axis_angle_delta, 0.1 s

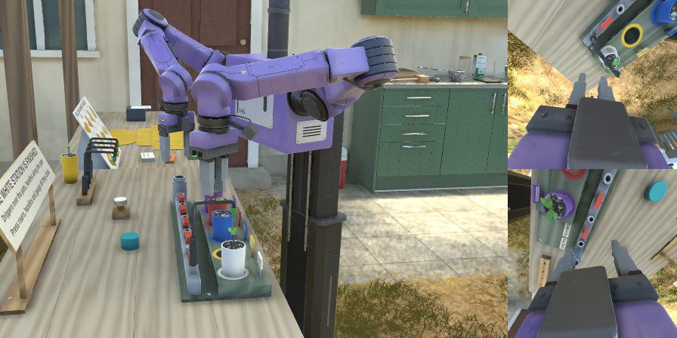R 344 -67 208, 0 1 -100, 98 20 0, 70. L 474 376 258, 0 0 -100, -96 -27 0, 26. Base. Camera 1025 1349 626, -53 -80 -28, -84 55 2

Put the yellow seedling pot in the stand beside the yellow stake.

right position: 2.3 -8.2 0.0; rotation: -0.21 0.00 -0.98 3.5; gripper: 7.3
left position: 0.0 0.0 0.0; rotation: 0.66 -0.75 0.01 0.1
base: 0.0 0.0 0.0
